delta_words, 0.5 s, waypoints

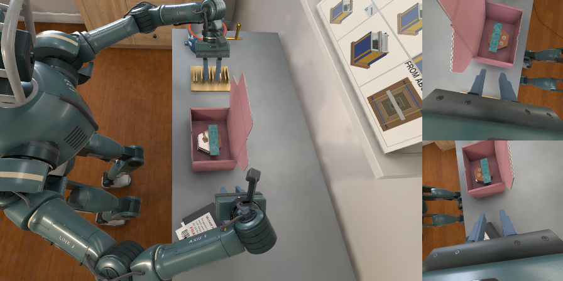R 114 604 164, -5 82 57, 100 1 8, 31. L 63 605 571, 7 87 -48, -100 4 -7, 30. Base. Camera 795, 9 88 46, 100 -10 0

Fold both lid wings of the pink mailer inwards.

R right 38 away 23 tipnear 1 L right 52 up 7 away 53 tipnear 6 tipleft 2 B500500500
